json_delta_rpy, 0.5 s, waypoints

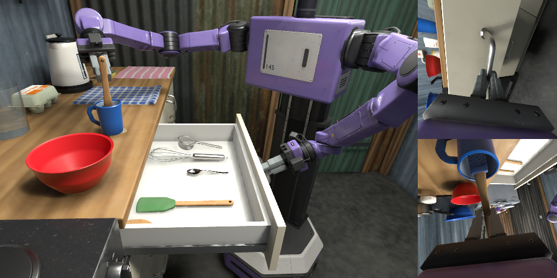R 638 -281 324, 29 79 -55, -94 34 0, 16. L 335 83 36, 62 -62 -47, -33 34 -88, 11. Camera 951 390 495, -66 -59 -47, -68 74 2

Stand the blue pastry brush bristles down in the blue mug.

{"right": {"position": {"x": -0.7, "y": 0.5, "z": -27.5}, "rotation": {"roll": -0.1, "pitch": 0.1, "yaw": 0.0}, "grip": 0.00}, "left": {"position": {"x": -1.0, "y": 0.7, "z": 0.0}, "rotation": {"roll": -0.1, "pitch": 0.2, "yaw": 0.0}, "grip": 0.01}}
